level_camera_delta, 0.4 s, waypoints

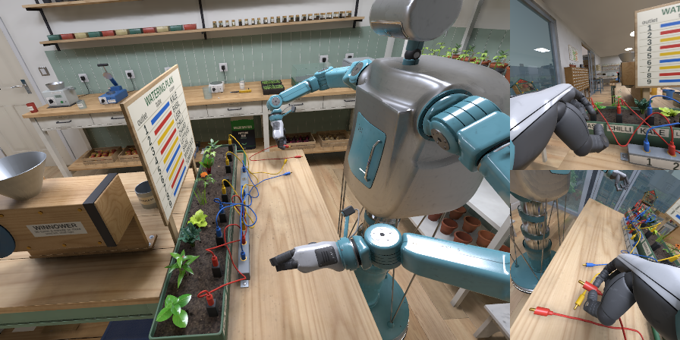R 110 567 1075, 28 96 7, -27 15 -95, 1, tips 18 35 106, 18 58 108, 7 44 63. L 26 482 364, -64 65 41, 74 41 53, 12, tips 17 -28 106, 17 -66 108, 6 -44 74. Base. Camera 652, -4 54 84, 100 7 0

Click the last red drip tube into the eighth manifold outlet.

R432490425536506541499t502521486i505480485m500500500 L500500500500500500501t500501500i500500500m500500499 B500500500
